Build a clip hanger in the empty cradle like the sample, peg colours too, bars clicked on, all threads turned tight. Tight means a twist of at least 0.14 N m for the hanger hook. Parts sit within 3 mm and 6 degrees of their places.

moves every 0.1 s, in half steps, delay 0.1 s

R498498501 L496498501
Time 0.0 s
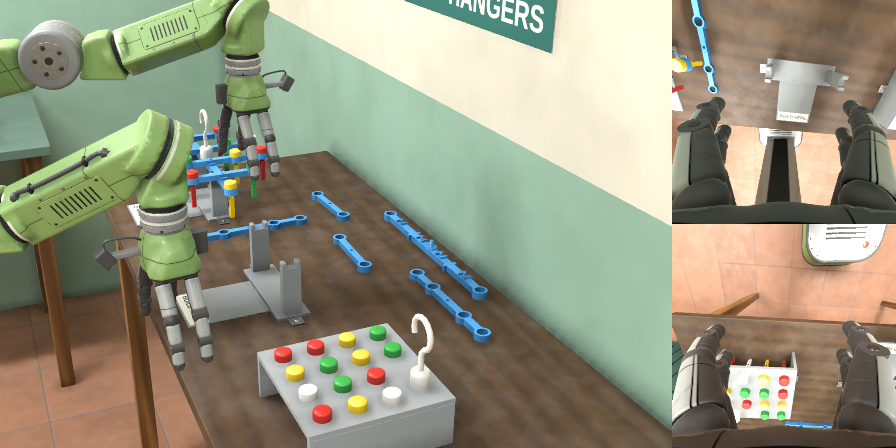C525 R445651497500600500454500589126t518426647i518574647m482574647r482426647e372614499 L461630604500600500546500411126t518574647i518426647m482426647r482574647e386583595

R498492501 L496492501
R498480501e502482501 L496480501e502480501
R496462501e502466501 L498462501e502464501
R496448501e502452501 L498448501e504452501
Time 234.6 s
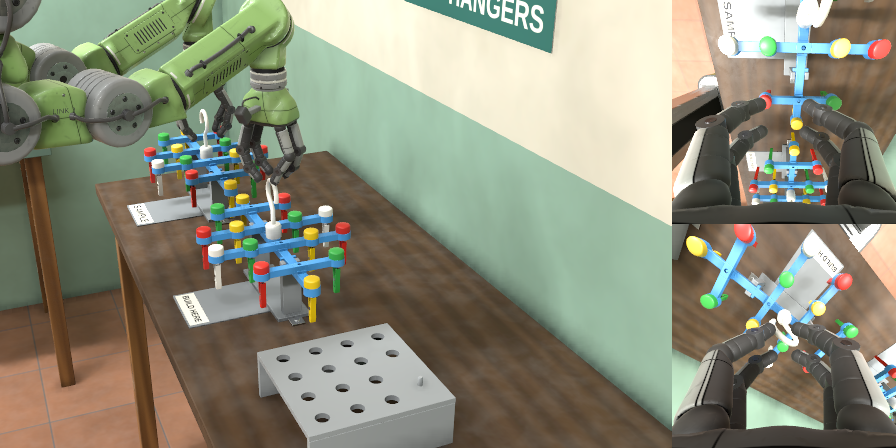C525 R472634595500600500407500536017t518484646i518516647m482516646r482484647e419589542 L433639669500600500593500538040t518528647i518472647m482472647r482528647e375598622

R499508498500398500500
R497526497502426501500
R497530497502484501500
R499520498500556500500
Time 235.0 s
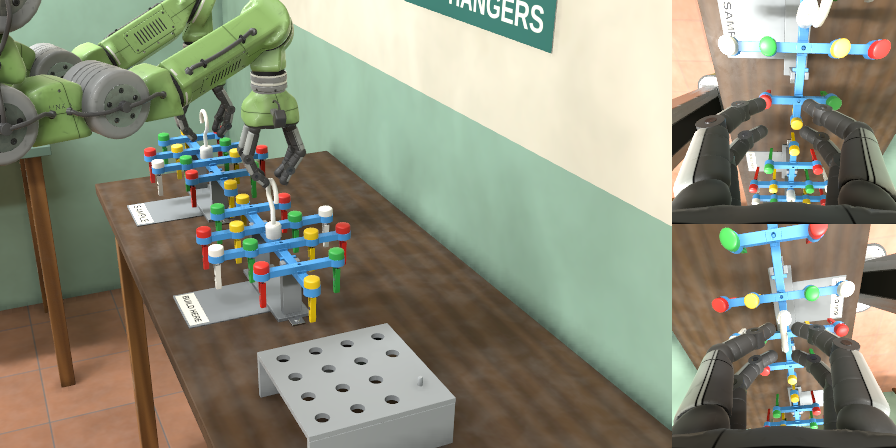C525 R472636595500600500406500467017t518484646i518516647m482516646r482484647e418586541 L433639669500600500593500538040t518528647i518472647m482472647r482528647e375598622

R501506498501606498500
R499500498501624498500
R499500498500628500500
R498500499500628500500m500499500
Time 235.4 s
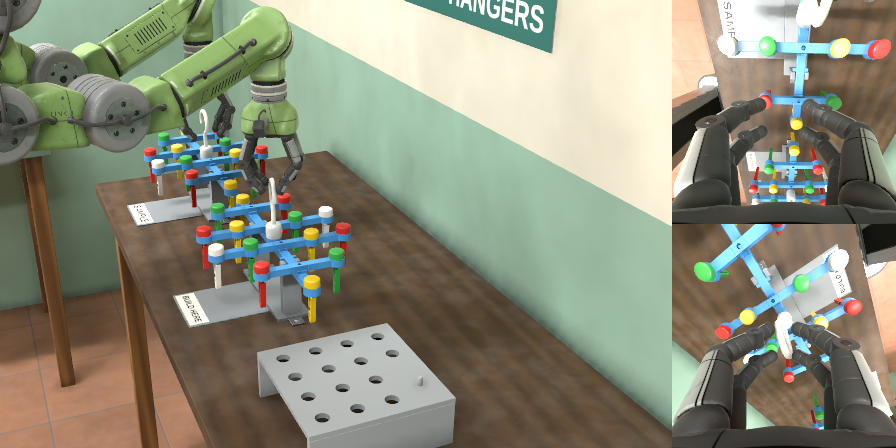C525 R472639595500600500403500523017t518483647i518516647m482517647r482484647e418591541 L433639669500600500593500538040t518528647i518472647m482472647r482528647e375598622

R498500499500628500500
R499498498500628500500
R499500498500626500500
R499500498500626500500t500501500m500498500
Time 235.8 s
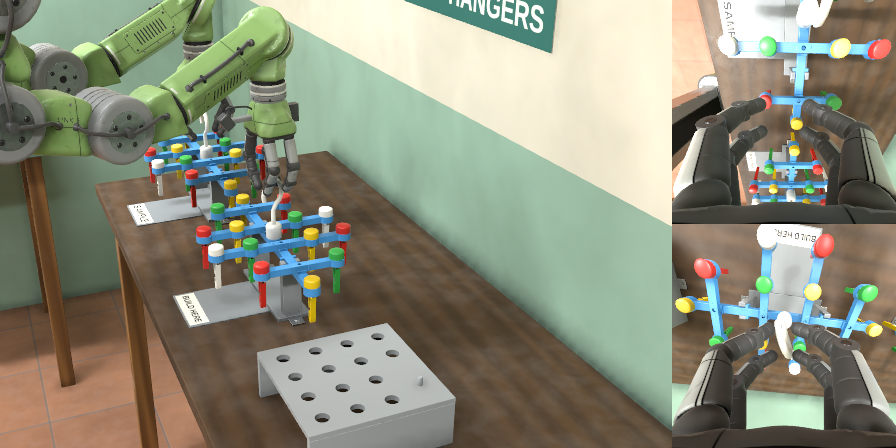C525 R472639595500600500458500591017t518483647i518516647m482518647r482484647e419596542 L433639669500600500593500538040t518528647i518472647m482472647r482528647e375598622

R499500498500628500500
R499498496502628501500
R499498498502626501500m500497499
R499500498500626500500
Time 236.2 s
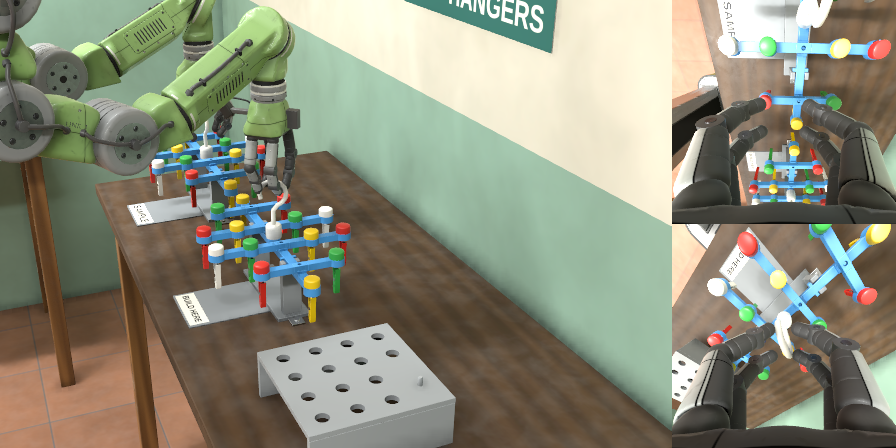C525 R472639595500600500544500590017t518483647i518516647m482518647r482484647e420601543 L433639669500600500593500538040t518528647i518472647m482472647r482528647e375598622

R499500498500626500500
R499500498500626500500
R499498496500576500500
R499498498500486500500
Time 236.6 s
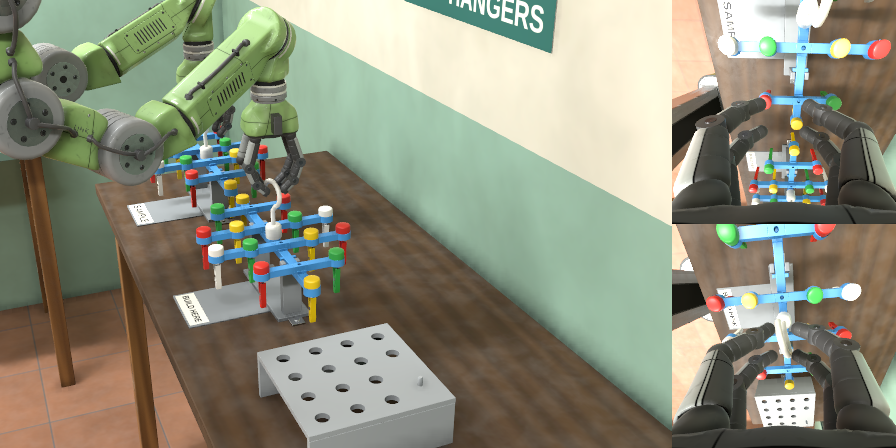C525 R472639595500600500597500522017t518483647i518516647m482517647r482484647e421604544 L433639669500600500593500538040t518528647i518472647m482472647r482528647e375598622

R499488498500436500500
R499470498500442500500m500499500
R499466498500446500500m500501500
R499478498500418500500
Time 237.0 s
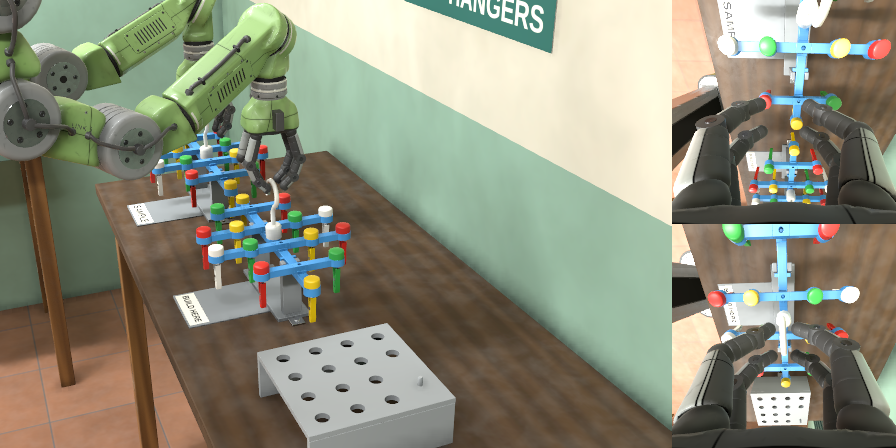C525 R472636595500600500591500541017t518484647i518516647m482515646r482484647e421601544 L433639669500600500593500538040t518528647i518472647m482472647r482528647e375598622

R499492498500392500500
R499496498500382500500
R499498498500380500500
R499500498500380500500
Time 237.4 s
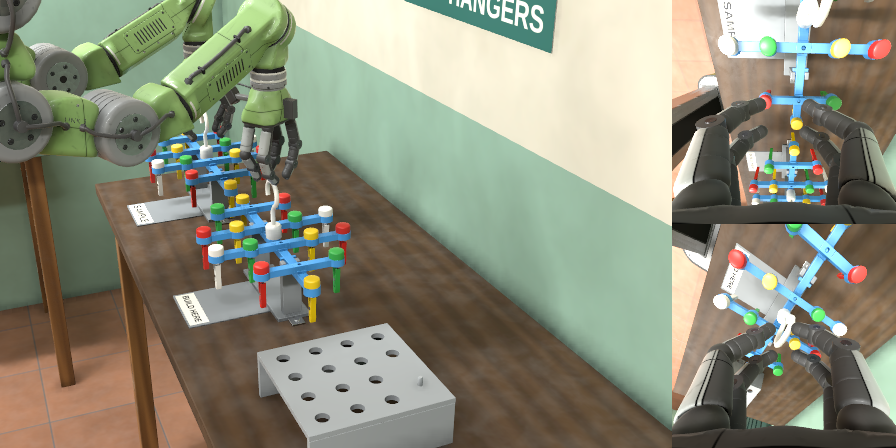C525 R472634595500600500546500589017t518484647i518516647m482516646r482484647e421596543 L433639669500600500593500538040t518528647i518472647m482472647r482528647e375598622

R499500498500382500500
R499498498502382501500
R497498497500382500500
R499498498500380500500
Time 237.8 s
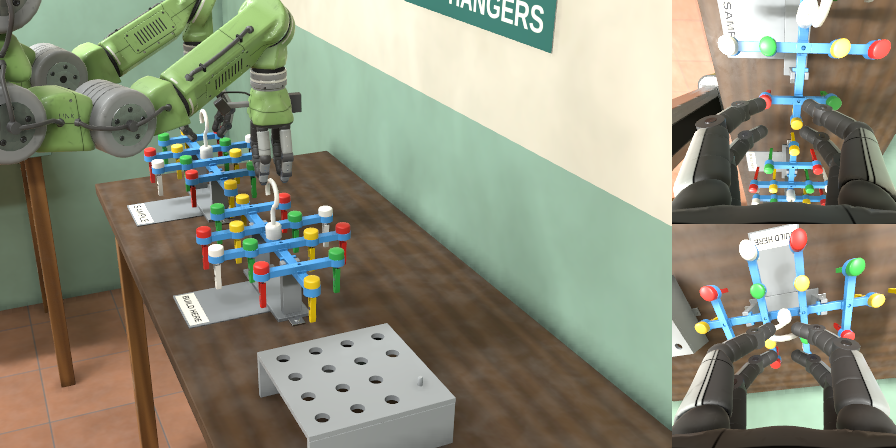C525 R472634595500600500465500594017t518484647i518516647m482516646r482484647e420593542 L433639669500600500593500538040t518528647i518472647m482472647r482528647e375598622

R499500498500380500500
R499500498500380500500
R499500498500380500500
R499498498500380500500
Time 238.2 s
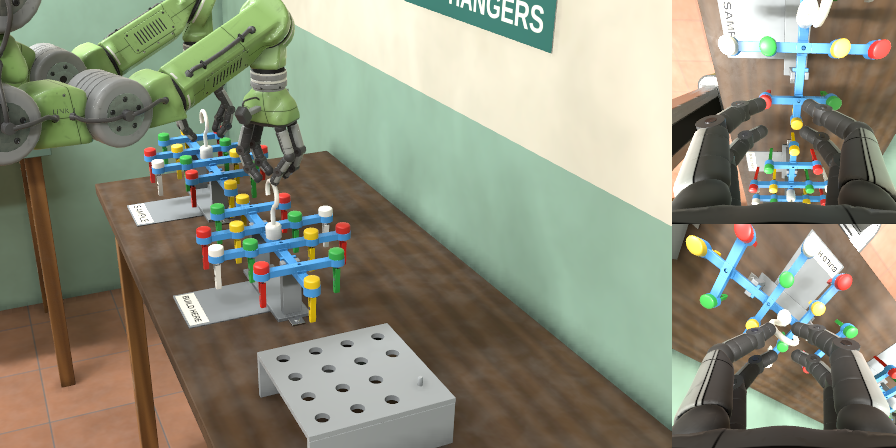C525 R472634595500600500407500536017t518484647i518516647m482516646r482484647e419589542 L433639669500600500593500538040t518528647i518472647m482472647r482528647e375598622

R499508498500398500500
R497524497502426501500
R497530497502458501500
R499516498501482498500
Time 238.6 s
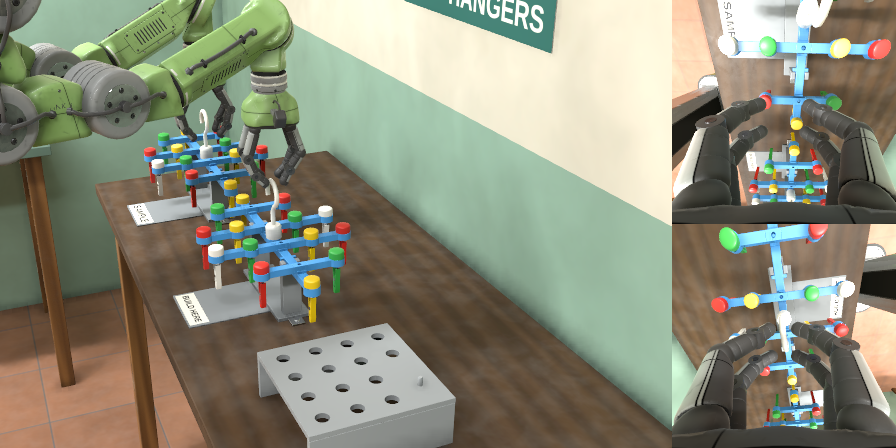C525 R472636595499600500406499466017t518484647i518516647m482516646r482484647e419586541 L433639669500600500593500538040t518528647i518472647m482472647r482528647e375598622

hold
hold
R499500498
R499500498500528500500
